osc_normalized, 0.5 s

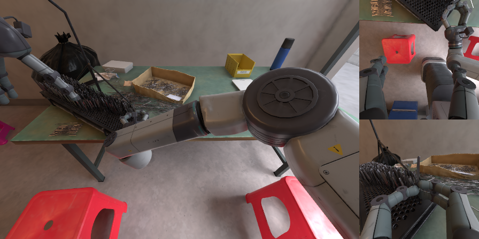R 762 176 107, 97 23 -8, 23 -97 -9, 0, tips 0 -9 130, 12 7 130, -12 6 131. L 577 312 318, 0 0 -100, 0 -100 0, 126, tips 0 75 145, 12 -74 147, -12 -74 147. Camera 306 -1 488, 73 -4 -68, -4 -100 2

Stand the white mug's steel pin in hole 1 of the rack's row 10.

[0.002, 0.008, -0.039, 0.000, 0.000, 0.000, 1.00, 0.000, 0.000, 0.000, 0.000, 0.000, 0.000, 0.000, 0.000, 0.000, 0.000, 0.000, 0.000, 0.000, 0.000, 0.000, -1.00, 0.000, 0.000, 0.000, 0.000, 0.000, 0.000, 0.000, 0.000, 0.000]
